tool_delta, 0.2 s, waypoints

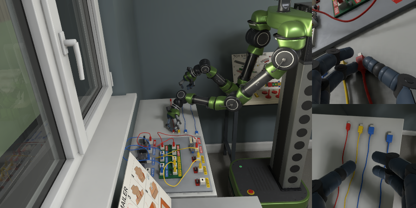R 155 714 1715, -23 83 51, 97 14 22, 23, tips 0 -20 146, 12 20 147, -12 19 147. L 38 861 1395, -11 50 -86, -84 41 35, 8, tips 0 7 143, 12 -23 147, -12 -13 146. Base. Camera 877, -3 44 90, 100 8 0

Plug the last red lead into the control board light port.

R500500500500499501499t500500500i500500500m500500500 L500499499500500500492t500485492i500500500m500524488 B500500500
